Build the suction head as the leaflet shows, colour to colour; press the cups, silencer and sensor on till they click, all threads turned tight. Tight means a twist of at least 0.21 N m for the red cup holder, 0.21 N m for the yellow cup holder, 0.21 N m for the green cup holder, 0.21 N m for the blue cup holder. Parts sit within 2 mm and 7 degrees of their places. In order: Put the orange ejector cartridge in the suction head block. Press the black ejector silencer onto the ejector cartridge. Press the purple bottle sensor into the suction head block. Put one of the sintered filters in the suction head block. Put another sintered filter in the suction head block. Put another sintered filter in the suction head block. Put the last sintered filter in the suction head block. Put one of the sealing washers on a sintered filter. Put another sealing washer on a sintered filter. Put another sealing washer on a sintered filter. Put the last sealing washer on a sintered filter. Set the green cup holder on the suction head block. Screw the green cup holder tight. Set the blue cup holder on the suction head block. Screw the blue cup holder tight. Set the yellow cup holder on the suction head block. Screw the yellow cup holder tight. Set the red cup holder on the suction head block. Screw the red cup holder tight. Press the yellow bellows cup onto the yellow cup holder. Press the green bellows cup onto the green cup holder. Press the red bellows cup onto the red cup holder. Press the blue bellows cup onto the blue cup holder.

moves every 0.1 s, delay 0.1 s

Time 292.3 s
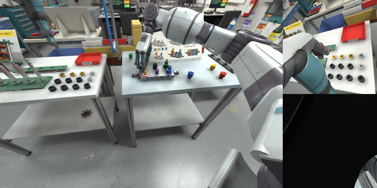C545 R504580392500600500447500415026t521532653i534578655m509578655e604543356 L418529353500600500561500421119t522514652i530370654m506370654e371511242

Rt504536488i498484494m499487493
Rt504536487i497483494m499486493
R500500500500502500500i497482494e504496498
R500499500500511500500m499486494
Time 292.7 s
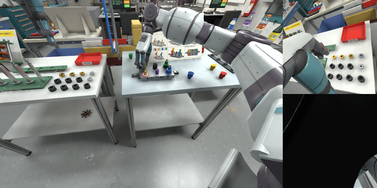C545 R504581392500600500447500415022t521536653i534578655m509578654e604543356 L418529353500600500561500421119t522514652i530370654m506370654e371511242

R500499500500520500500t504534488
R501499499500525500500
R500499499501526501500
R500500500501526501500
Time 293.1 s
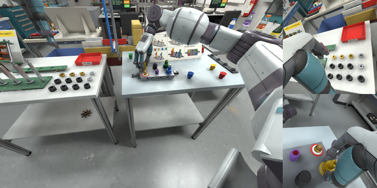C545 R505581392501600500426501432021t519537653i535577655m508578654e612542352 L418529353500600500561500421119t522514652i530370654m506370654e370511242

R500500500501526501500
R500499500500526501500
R500500500500526501500
R500500500500526501500e521493486
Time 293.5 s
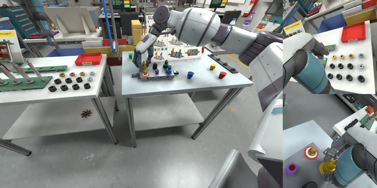C545 R505581392501600500407501463020t519537653i535577655m508578654e621541346 L418529353500600500561500421119t522514652i530370654m506370654e370511242

R500499500501526501500t508533488m500485494
R500499500501526501500
R500499500501524501500
R500499500500515500500
